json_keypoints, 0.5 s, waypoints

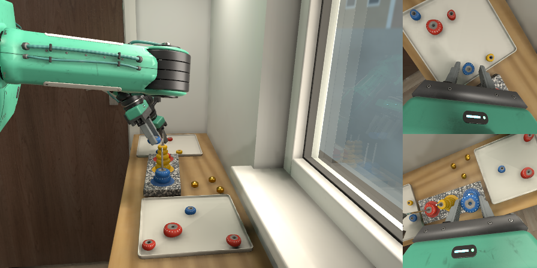R 515 75 179, 46 -19 -87, -38 -93 0, 44. L 604 384 70, 41 29 -87, 58 -81 1, 46. Base. Camera 304 -922 516, 33 89 -30, 94 -34 2
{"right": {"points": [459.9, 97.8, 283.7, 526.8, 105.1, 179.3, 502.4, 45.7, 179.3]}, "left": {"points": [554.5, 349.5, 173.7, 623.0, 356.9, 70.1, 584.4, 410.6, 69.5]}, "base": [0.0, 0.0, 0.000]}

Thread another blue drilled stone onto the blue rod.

{"right": {"points": [483.2, 90.2, 272.0, 548.3, 93.0, 167.6, 527.6, 42.6, 167.6]}, "left": {"points": [553.7, 347.3, 150.1, 622.2, 354.7, 46.5, 583.6, 408.4, 45.9]}, "base": [0.0, 0.1, 0.000]}
